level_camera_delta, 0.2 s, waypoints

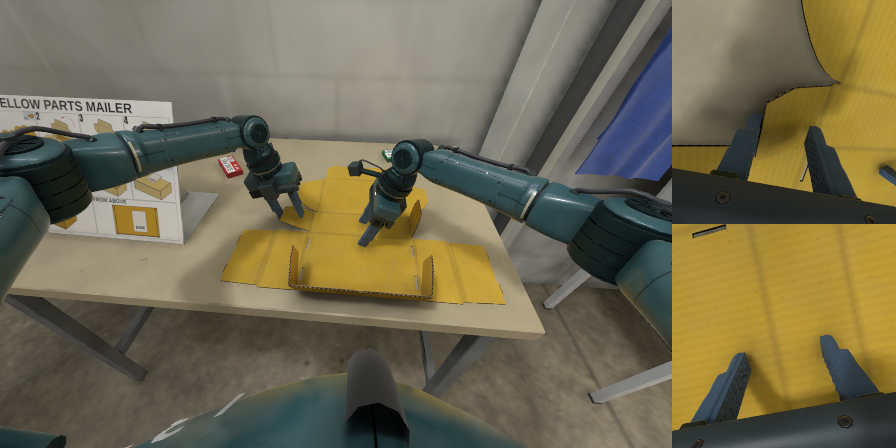R 67 444 444, -35 93 4, 9 0 100, 64. L -110 429 485, 27 96 -2, 96 -27 -9, 41. Base. Head 6 44. Camera 462, 0 69 72, 100 0 0

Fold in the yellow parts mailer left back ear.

R500513500500500500500 L530470500497501469493 B500501500
